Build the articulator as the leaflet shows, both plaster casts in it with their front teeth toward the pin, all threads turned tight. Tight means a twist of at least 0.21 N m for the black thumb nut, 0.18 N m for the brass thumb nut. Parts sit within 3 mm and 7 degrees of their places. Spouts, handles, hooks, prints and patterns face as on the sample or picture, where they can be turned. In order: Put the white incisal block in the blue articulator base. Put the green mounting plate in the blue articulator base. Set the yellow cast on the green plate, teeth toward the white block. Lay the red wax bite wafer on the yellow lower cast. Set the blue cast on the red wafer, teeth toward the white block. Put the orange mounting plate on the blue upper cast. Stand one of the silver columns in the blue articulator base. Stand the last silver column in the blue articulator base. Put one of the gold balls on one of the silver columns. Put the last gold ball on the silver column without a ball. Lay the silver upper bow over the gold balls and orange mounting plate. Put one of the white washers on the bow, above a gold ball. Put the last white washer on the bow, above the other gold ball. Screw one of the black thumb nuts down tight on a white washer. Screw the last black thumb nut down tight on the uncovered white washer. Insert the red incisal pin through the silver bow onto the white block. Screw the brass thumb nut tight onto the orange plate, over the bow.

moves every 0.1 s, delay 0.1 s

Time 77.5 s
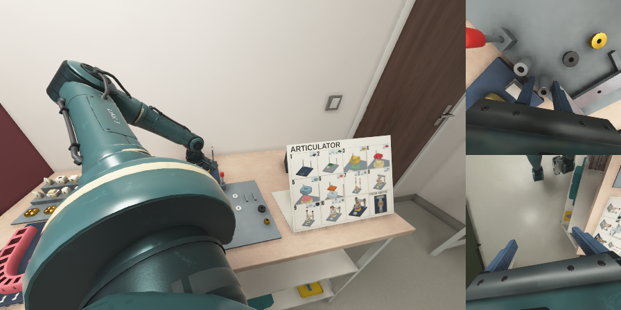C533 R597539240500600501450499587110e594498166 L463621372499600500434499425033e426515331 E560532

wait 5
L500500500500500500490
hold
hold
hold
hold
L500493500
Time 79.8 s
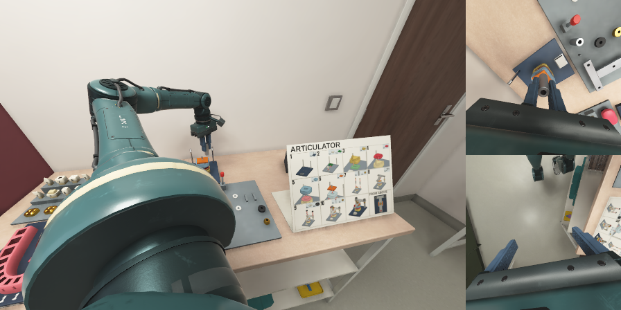C533 R597539240500600501450499587110e594498166 L469592404500600500440500420018e433525341 E560532

L504493530501498500500e525562521
L501499524501497501500e532559518
L502500521500498501500
L505498522501498500500
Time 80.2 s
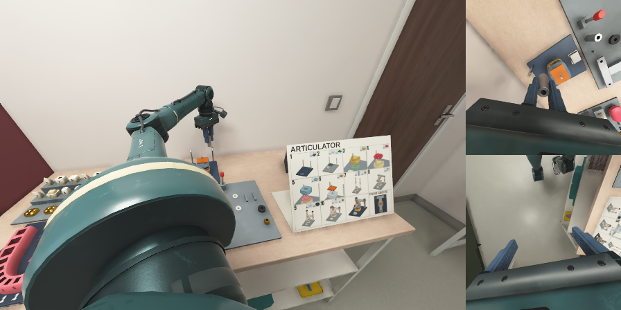C533 R597539240500600501450499587110e594498166 L470588418500600500443500418018e443548349 E560532

L506501519501499501500
L504508516
L502510511
L500507506
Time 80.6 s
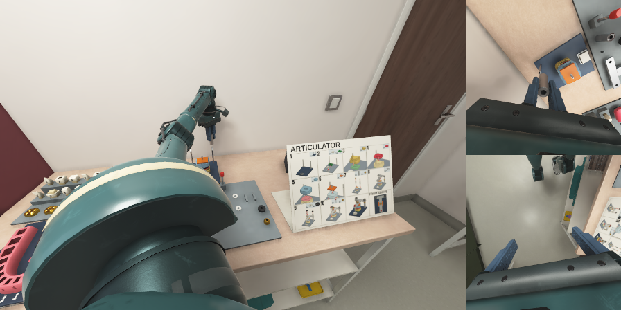C533 R597539240500600501450499587110e594498166 L472590425500600499444499417018e458553354 E560532

L500503502
L501501501
hold
hold
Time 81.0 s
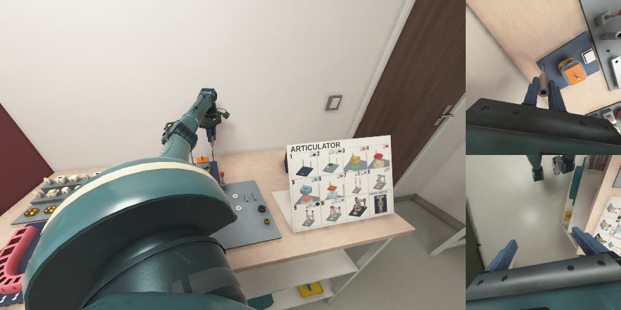C533 R597539240500600501450499587110e594498166 L472592427499600500444499417018e460553354 E560532

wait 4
L499501500
L498503500
L499505500
L500505500
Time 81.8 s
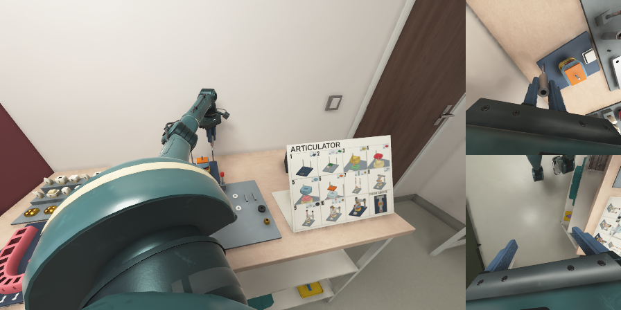C533 R597539240500600501450499587110e594498166 L472592427499600500444500417018e460553354 E560532

L500505500500499500500
L500505500
L500506500
L500506500
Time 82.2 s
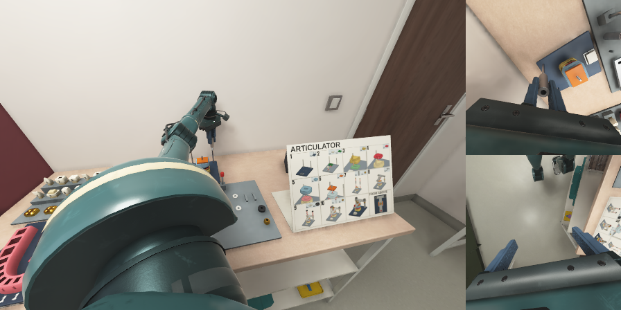C533 R597539240500600501450499587110e594498166 L472595427499600500445500417018e459554354 E560532

L500505500
L500505500
L500505500
L500506500
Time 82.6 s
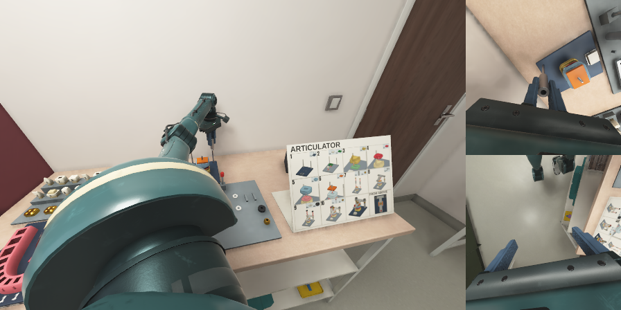C533 R597539240500600501450499587110e594498166 L472597427499600500445500417018e459555354 E560532

hold
L499502501
L499501500
L501501499
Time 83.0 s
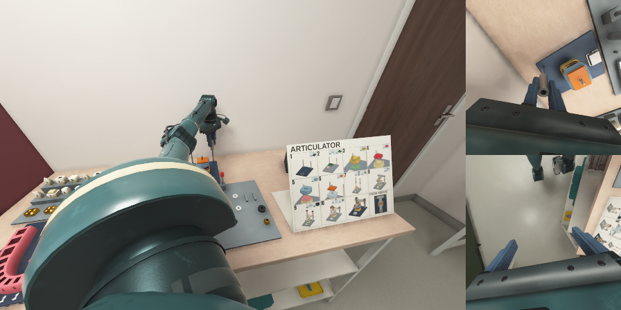C533 R597539240500600501450499587110e594498166 L472599427499600500445500417018e459556354 E560532

L502500498
L501500498
L498500498
L499500500
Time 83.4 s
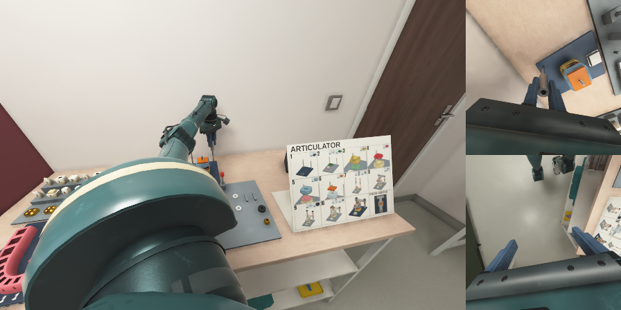C533 R597539240500600501450499587110e594498166 L472599426499600500445500417018e458556353 E560532

L501500502
L501501502
L500503500
L499503499
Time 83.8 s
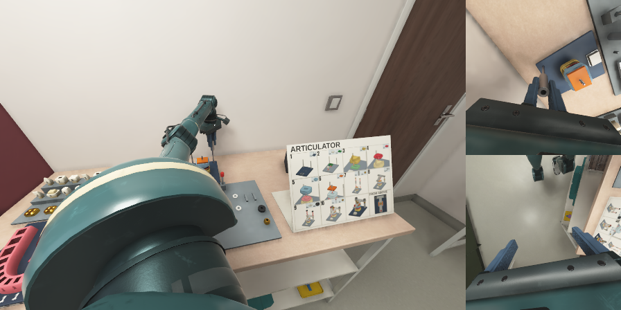C533 R597539240500600501450499587110e594498166 L472599427499600500445499417018e459556354 E560532

hold
L500500500
hold
hold
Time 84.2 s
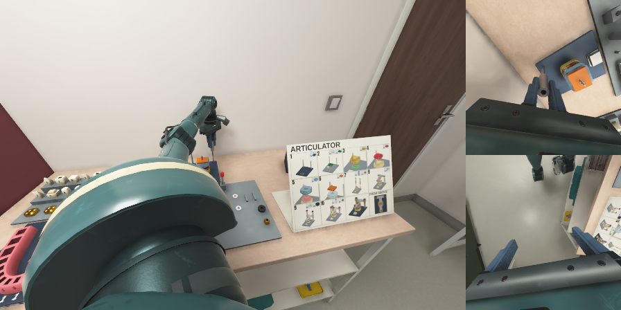C533 R597539240500600501450499587110e594498166 L472600427499600500445500417018e458557354 E560532

L500504500
L500509500
L500517500
L500525500
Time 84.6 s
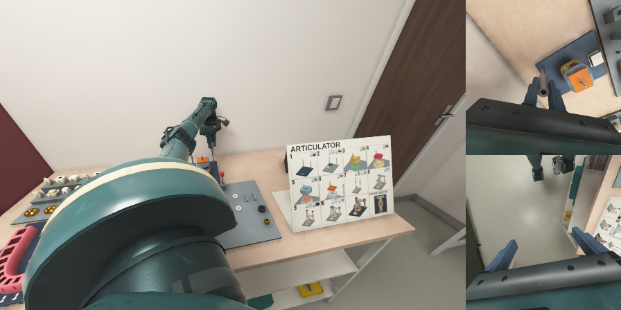C533 R597539240500600501450499587110e594498166 L472602427499600500445500417018e458557354 E560532

L500530500
L500530500
L500527500
L500521500
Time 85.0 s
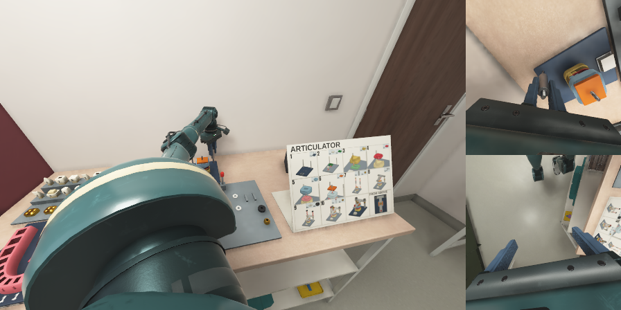C533 R597539240500600501450499587110e594498166 L472613427499600500445499417018e459561353 E560532

L500513500
L500507500
hold
hold
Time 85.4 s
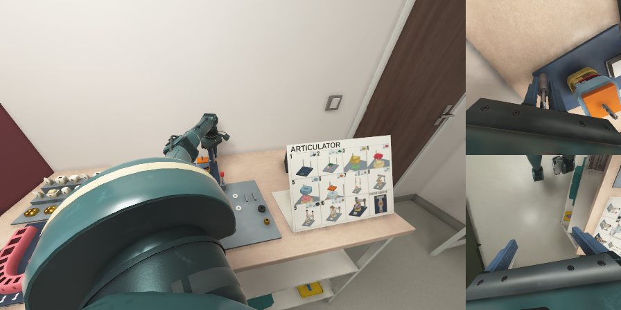C533 R597539240500600501450499587110e594498166 L472620427499600500445500417018e460564353 E560532

hold
L500500500500500500512
hold
hold
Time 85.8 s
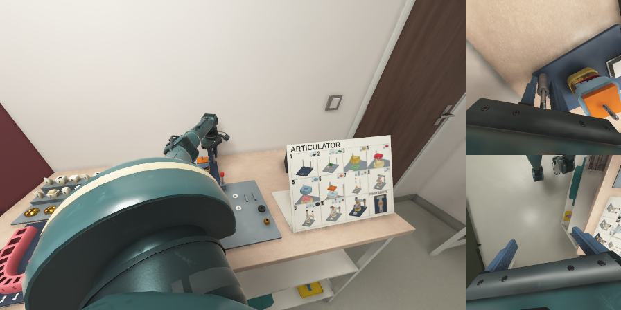C533 R597539240500600501450499587110e594498166 L472620427499600500445500417025e460564353 E560532

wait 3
L500493500
L500485500
L500472500
L500461500
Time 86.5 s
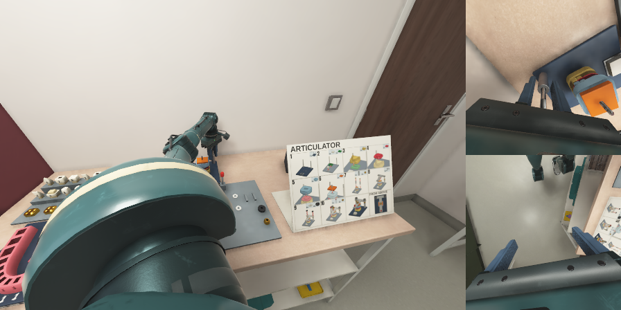C533 R597539240500600501450499587110e594498166 L472617427499600500445500417030e459563353 E560532

L499455499
L500457496500500500503
L500468487e477487496
L501479478e458477489
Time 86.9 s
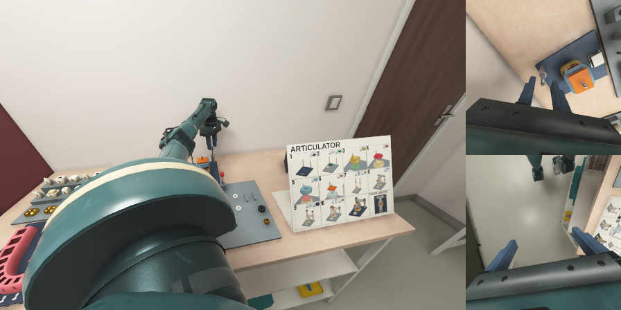C533 R597539240500600501450499587110e594498166 L472602426499600500445500417030e457557353 E560532

L501487471500501500500
L503493466e457442482
L506498462e469437481
L504503459e477445479
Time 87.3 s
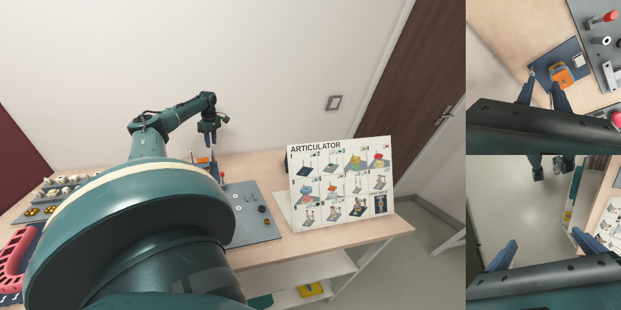C533 R597539240500600501450499587110e594498166 L473593416499600502444500417033e440542348 E560532

L504506454e480456477
L503510449e482463476
L503513447e485470477
L503517449e488477480
